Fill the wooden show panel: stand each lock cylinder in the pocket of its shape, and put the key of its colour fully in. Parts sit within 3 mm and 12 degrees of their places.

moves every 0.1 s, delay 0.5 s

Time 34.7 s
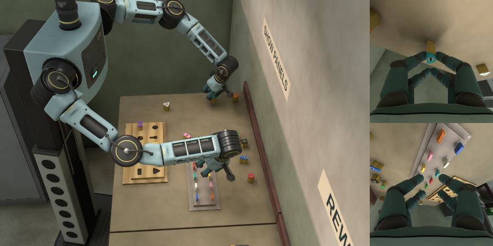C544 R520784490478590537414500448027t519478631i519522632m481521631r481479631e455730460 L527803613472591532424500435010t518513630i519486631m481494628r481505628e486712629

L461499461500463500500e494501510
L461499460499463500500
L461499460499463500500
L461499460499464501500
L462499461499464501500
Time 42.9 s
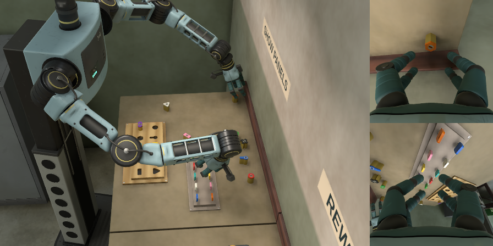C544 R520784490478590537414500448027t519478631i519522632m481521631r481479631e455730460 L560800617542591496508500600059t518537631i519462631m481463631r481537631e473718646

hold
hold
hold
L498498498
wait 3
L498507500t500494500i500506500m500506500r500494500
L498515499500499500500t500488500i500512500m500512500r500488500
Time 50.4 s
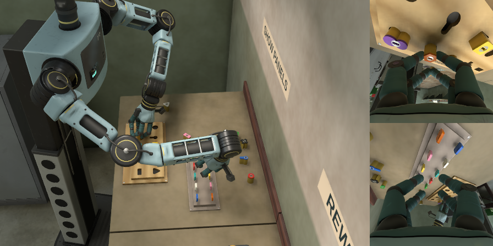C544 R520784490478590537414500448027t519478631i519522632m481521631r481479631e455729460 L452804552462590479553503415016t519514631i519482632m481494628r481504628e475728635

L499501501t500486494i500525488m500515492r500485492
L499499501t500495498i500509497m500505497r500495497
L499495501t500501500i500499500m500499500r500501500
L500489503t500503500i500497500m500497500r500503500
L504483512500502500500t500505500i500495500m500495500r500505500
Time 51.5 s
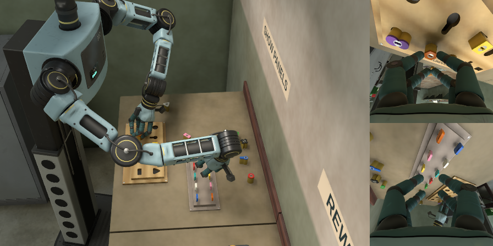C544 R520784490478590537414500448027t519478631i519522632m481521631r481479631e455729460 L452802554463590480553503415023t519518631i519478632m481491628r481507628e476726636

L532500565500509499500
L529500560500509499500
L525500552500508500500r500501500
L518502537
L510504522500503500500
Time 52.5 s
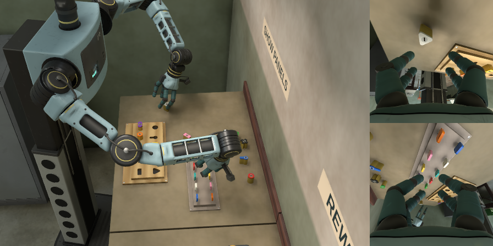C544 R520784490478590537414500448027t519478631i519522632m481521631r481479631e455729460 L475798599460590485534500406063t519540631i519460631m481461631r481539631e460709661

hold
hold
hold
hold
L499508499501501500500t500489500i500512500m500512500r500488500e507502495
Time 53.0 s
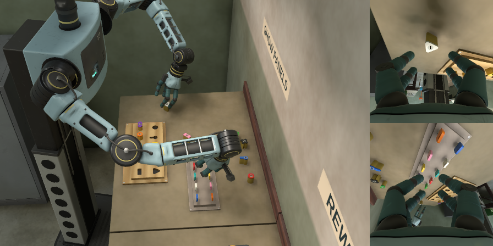C544 R520784490478590537414500448027t519478631i519522632m481521631r481479631e455729460 L477800602460590486533500405063t519540631i519460631m481461631r481539631e459709661

L499516498
L499520498500502499500t500488500i500512500m500512500r500488500
L499518499500501499500t500487500i500512500m500512500r500488500
L499512500t500487500i500512500m500512500r500488500
Lt500487500i500512500m500512500r500487500
Lt500493500i500512500m500512500r500488500
Lt500499500i500499500m500506500r500494500
Lt500500499i500499499m500506500r500495500
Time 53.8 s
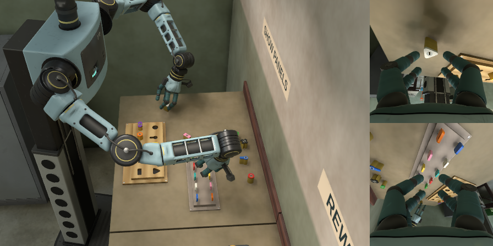C544 R520784490478590537414500448027t519478631i519522632m481521631r481479631e456729460 L477805601460591487531500405040t519528632i519472631m481472631r481528631e462711659

Lt500492497i500509497m500505497r500494497
L499497498t500487495i500517494m500511494r500488494
L499491497500499500500t500485494i500523492m500515492r500485492
L498481488500496500500t500486495m500512494
L497470474500490500500m500509496
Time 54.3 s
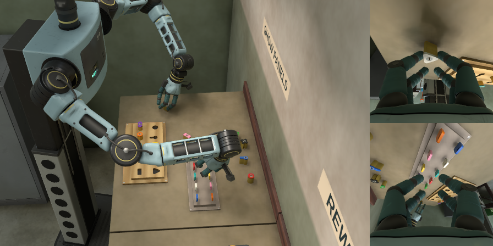C544 R519784490478590537414500448027t519478631i519522632m481521631r481479631e455729460 L477808602460591487531500405023t519518632i519479632m481487631r481513631e462712658

L496467457500483500500t500491497i500516494m500503498r500496498
L495470441500477500500t500489497i500518494m500505498r500495498
L495479430500473500500t500488496i500520493m500507497r500493497
L494488425500471500500t500487495i500522491m500509496r500491496e526512475
L495495424499470500500e528516469
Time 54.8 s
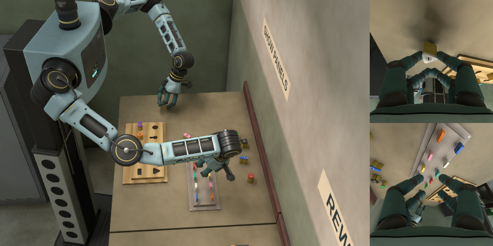C544 R520784490478590537414500448027t519478631i519522632m481521631r481479631e456729460 L477804599461591486534500406020t519516631i519480632m481494628r481506628e462711659

L495498424499470500500e528519464
L494499424499470500500e527521460
L494499424499469500500
L495499425499469500500
L495499425499469500500
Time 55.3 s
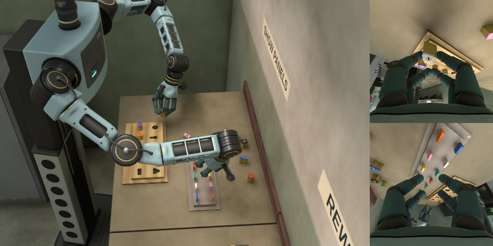C544 R520784490478590537414500448027t519478631i519522632m481521631r481479631e456729460 L475795573468591474564501423020t519516631i519480632m481494628r481506628e467712654

L495500425499469499500
L496501425499469499500
L496506431499472499500
L496512441499476499500e496524444
L496516458500482499500
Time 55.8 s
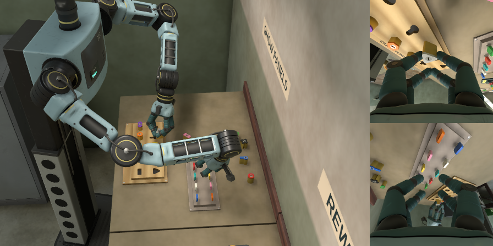C544 R520784490478590537414500448027t519478631i519522632m481521631r481479631e455730460 L474795541482591463591501459020t519516631i519480632m481494628r481506628e478721637

L497515476500489499500
L499511490
hold
hold
hold
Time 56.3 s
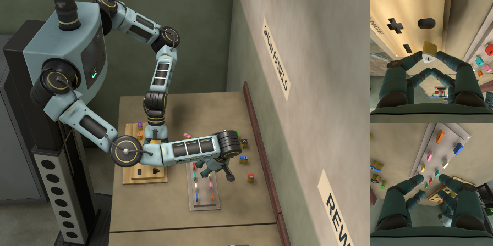C544 R520784490478590537414500448027t519478631i519522632m481521631r481479631e455730460 L473797511499591458600501498020t519516631i519480632m481494628r481506628e480733612

L499500501
hold
hold
hold
hold
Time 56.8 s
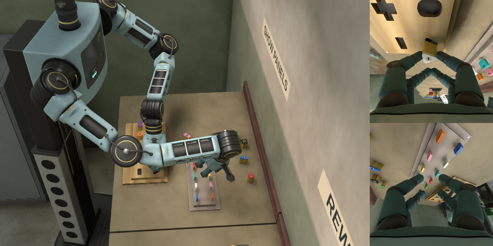C544 R520784490478590537414500448027t519478631i519522632m481521631r481479631e455730460 L472801507502591458600500505020t519516631i519480632m481494628r481506628e479737605

hold
hold
L499499502
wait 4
L500501500499502501500
L501503500499504502500
L501504501
L501505501
L499505501499501500500
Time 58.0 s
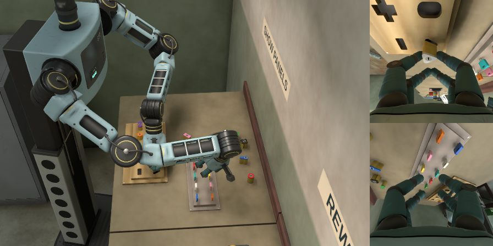C544 R520784490478590537414500448027t519478631i519522632m481521631r481479631e455730460 L472801507502591458600500504020t519516631i519480632m481494628r481506628e479737605

L499505501
L499505501
L499505501
L499505501
L499505501
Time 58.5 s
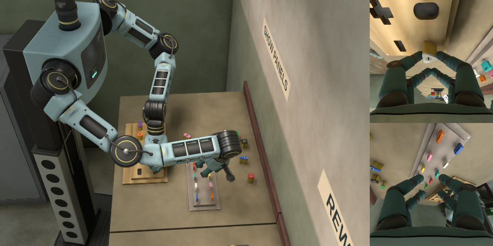C544 R520784490478590537414500448027t519478631i519522632m481521631r481479631e455730460 L473803507499591458600502501020t519516631i519480632m481494628r481506628e479737605

hold
hold
hold
Lt500494498i500512496m500504498r500496498
L499499501t500499500i500499500m500501500r500501500
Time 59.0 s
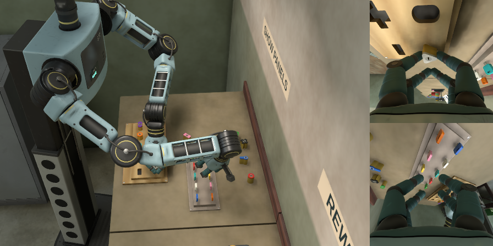C544 R520784490478590537414500448027t519478631i519522632m481521631r481479631e455730460 L473805507499590457600502500020t519516631i519480632m481494628r481506628e478738605

L500493501t500502500i500498500m500498500r500502500
L502487502500499500500t500504500i500496500m500496500r500504500
L513479506499496500500t500510499i500491499m500486501r500514501
L526475513499492500500t500521500i500477499m500473503r500527503
L544479520497486499500t500520500i500473498m500472503r500528503e507486523
L559488526496481499500i500485499m500478501r500522501
L568494530496478499500i500498500m500488500
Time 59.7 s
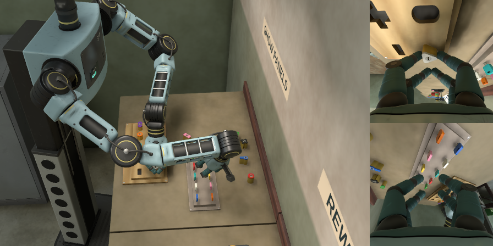C544 R520784490478590537414500448027t519478631i519522632m481521631r481479631e455730460 L473805507499590457600502501024t519518631i519477632m481493628r481508628e478738605

L571498532496478498500i500505501m500494500
L572499532496477498500i500505500r500503500
L572499532496477497500i500503500e500493514
L572499532496477497500e502493509
L572499532496477497500
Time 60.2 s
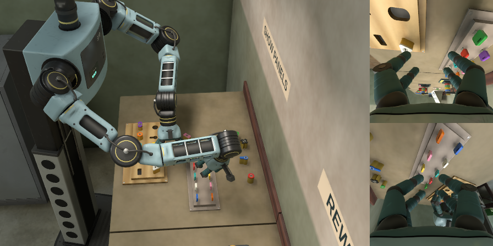C544 R520784490478590537414500448027t519478631i519522632m481521631r481479631e455730460 L489797514507589455598501518070t519540631i519454631m481464631r481536631e480733613

L572499532496477496500
L571499532497477496500
L570499532497477496500
L567500530498478496500
L555503525498481496500
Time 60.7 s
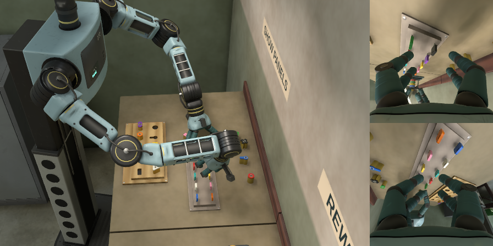C544 R520784490478590537414500448027t519478631i519522632m481521631r481479631e455729460 L521796527524586455587501549065t519540631i519459631m481460631r481540631e480731621

L541506519499486497500
L523508511499491498500
L510508505
hold
hold
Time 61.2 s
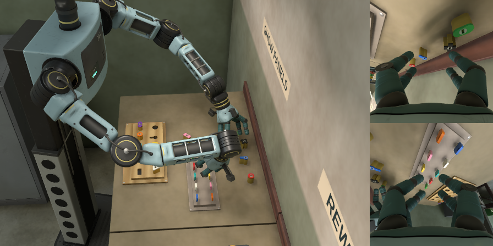C544 R520784490478590537414500448027t519478631i519522632m481521631r481479631e455730460 L552797540542582462567501575065t519540631i519459631m481460631r481540631e481730619

hold
hold
hold
hold
L499499500
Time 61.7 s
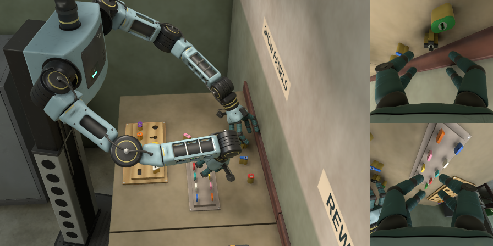C544 R520784490478590537414500448027t519478631i519522632m481521631r481479631e455730460 L561800544547581465558501581065t519540631i519459631m481460631r481540631e482731614

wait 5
L498499500
hold
L498499500
hold
hold
L499508500t500488500i500512500m500512500r500488500
L499516501
L499520501t500488500i500512500m500512500r500488500
L498517501t500488500i500512500m500512500r500488500
L498511501t500488500i500512500m500513500r500488500
Lt500487500i500512500m500513500r500488500
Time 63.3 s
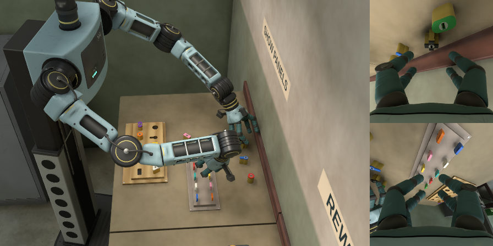C544 R520784490478590537414500448027t519478631i519522632m481521631r481479631e455730460 L561800544547581465558500581065t519540631i519459631m481460631r481540631e482731614

Lt500488500i500513500m500513500r500488500
Lt500500499i500500499m500506500r500495500
Li500500499m500506500r500494500
Lt500492497i500510497m500505498r500495498
L496496499500501499500t500484495i500521493m500515493r500485493
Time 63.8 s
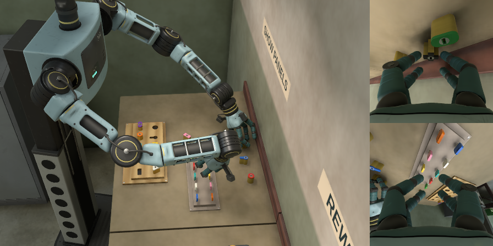C544 R520784490478590537414500448027t519478631i519522632m481521631r481479631e455730460 L561807544547581465558501581030t519522631i519475631m481477632r481524631e481733610

L490490498500503499500t500478492i500530488m500523487r500478488e502495509
L477482495500506500500t500478491i500533485m500522487r500479488
L459475492500510500500t500480491m500518489
L442475488500514500500r500483490
L430483486500517500500
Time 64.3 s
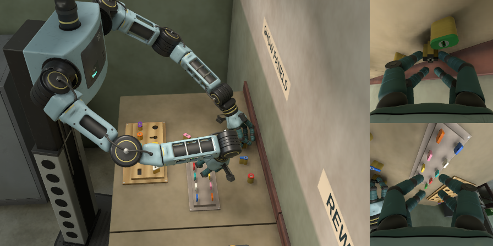C544 R520784490478590537414500448027t519478631i519522632m481521631r481479631e455730460 L561807544547581466558500581025t519519631i519478632m481489631r481513631e481733610

L425491485500519500500e489501529
L423497484500519501500e489502523
L423498483500519501500e490502519
L422500483500519501500e489504514
L422499484500520501500e490505511
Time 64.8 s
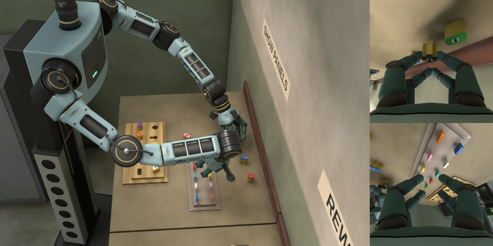C544 R520784490478590537414500448027t519478631i519522632m481521631r481479631e455729460 L550800541544581461566500575021t519515631i519478632m481496628r481506628e480731620

L421500484500520501500e491506507
L422500484500520501500e492507504
L422500484500519501500e493508500
L422499483500519501500e493510497
L422499484500519501500e494511494
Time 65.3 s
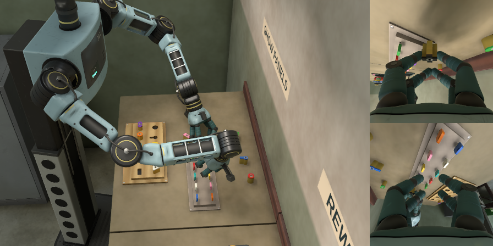C544 R520784490478590537414500448027t519478631i519522632m481521631r481479631e455730460 L518798535533581451584499555021t519515631i519478632m481496628r481506628e475732631

L425499485499519500500e494512491
L431499486499517500500e495513489
L444500489500514500500e496511489
L462502493500509501500
L479504496500505501500
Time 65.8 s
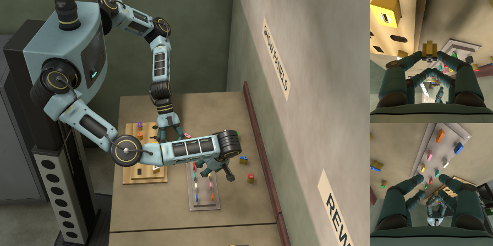C544 R520784490478590537414500448027t519478631i519522632m481521631r481479631e455729460 L485798528517581444596500530021t519515631i519478632m481496628r481506628e471736633

L491505498
L496504500
L499503501500501500500
L499501501
hold
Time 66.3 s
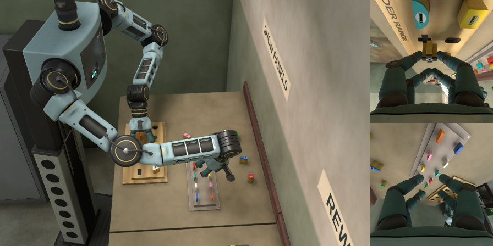C544 R519784490478590537414500448027t519478631i519522632m481521631r481479631e456729460 L458798523505581442600500507021t519515631i519478632m481496628r481506628e468741629

hold
hold
hold
hold
L500500500500501500500
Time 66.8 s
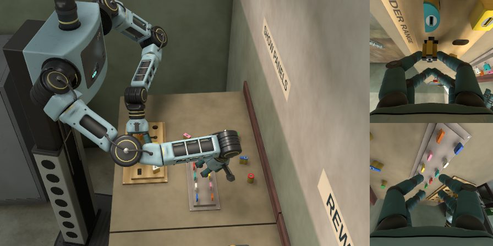C544 R520784490478590537414500448027t519478631i519522632m481521631r481479631e456729460 L456800522502581441600501505021t519515631i519478632m481496628r481506628e467742629

L501502500499502501500
L501504500499503501500
L500505500499502501500
L500506500
L499506500
L499506500
L499505500
L499505501t499481492
L499505501
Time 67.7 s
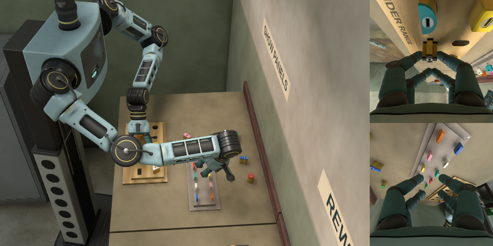C544 R520784490478590537414500448027t519478631i519522632m481521631r481479631e456729460 L456801522500580441600501502021t519515631i519478632m481496628r481506628e468741629

L499505501
hold
hold
hold
L499501500t500488496i500521493m500511495r500489495
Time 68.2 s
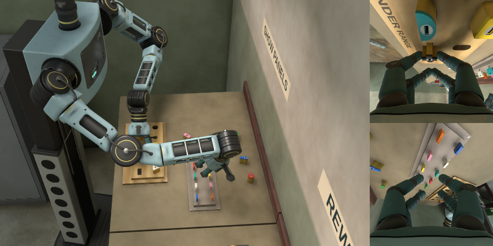C544 R520784490478590537414500448027t519478631i519522632m481521631r481479631e455729460 L456804522500580440600502502021t519515631i519478632m481496628r481506628e467742628

L499499500t500498499i500504499m500502499r500498499
L499493500t500502500i500498500m500498500r500502500
L502486501500499500500t500504500i500496500m500496500r500504500
L511476507501494500500t500507500i500493500m500488501r500510501e506490508
L523471515503488500500t500518499i500482498m500476502r500522502e506486513
L539476525505479500500t500514499i500485498m500477502r500521502e503485519
L552486533507472500500t500509500i500494499m500483501r500517502e500486521
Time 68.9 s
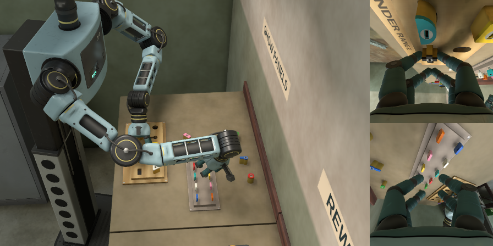C544 R519784490478590537414500448027t519478631i519522632m481521631r481479631e456729460 L456805522500580441600502502022t518516631i519477632m481495628r481507628e467742628

L561495539508468501500i500503500m500491501
L565499542508466502500
L566500543508465503500
L565502542507466503500m500498500r500502500
L557507538506470503500m500499500r500501500e503493504
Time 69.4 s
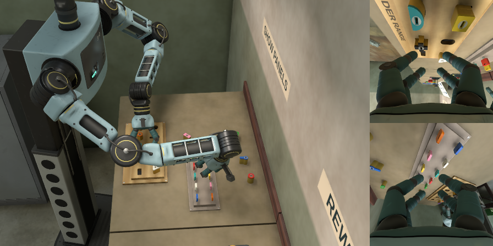C544 R519784490478590537414500448027t519478631i519522632m481521631r481479631e456729460 L463796526507582443599502514052t518532631i519463631m481476630r481524630e469739632

L546511531505475503500
L529513520503483502500
L515512510502491501500
L505508504
hold
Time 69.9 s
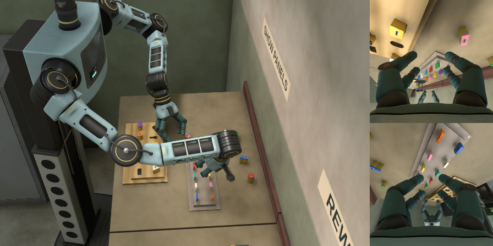C544 R520784490478590537414500448027t519478631i519522632m481521631r481479631e455729460 L491795543527588461581501559052t518534631i519466631m481467631r481533631e468734640

hold
hold
hold
hold
hold
